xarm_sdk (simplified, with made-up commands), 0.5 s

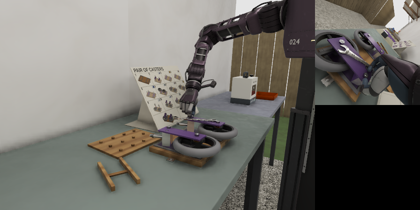R 349 -271 75, 0 0 -100, 76 65 0, 12, tips 14 22 91, 15 57 91, 6 36 62, -8 34 55, -18 32 49. Base. Camera 836 448 307, -41 -89 -21, -91 42 1
arm.set_servo_cartesian([349.3, -270.9, 75.0, 179.8, 0.0, 130.3])
arm.set_gripper_position(125)
arm.move_thumb(14.2, 22.1, 90.6)
arm.move_index(14.5, 56.8, 91.5)
arm.move_middle(5.6, 36.3, 62.2)
arm.move_ring(-7.9, 34.0, 55.0)
arm.move_little(-17.8, 32.4, 49.0)
base.move(0.0, 0.0, 0.0)

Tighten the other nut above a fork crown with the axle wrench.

arm.set_servo_cartesian([349.2, -270.6, 73.9, 180.0, 0.2, 157.0])
arm.set_gripper_position(130)
arm.move_thumb(14.3, 22.3, 90.6)
arm.move_index(14.5, 56.9, 91.4)
arm.move_middle(5.7, 36.3, 62.6)
arm.move_ring(-8.0, 34.1, 55.7)
arm.move_little(-17.7, 32.5, 49.5)
base.move(0.1, 0.1, 0.0)
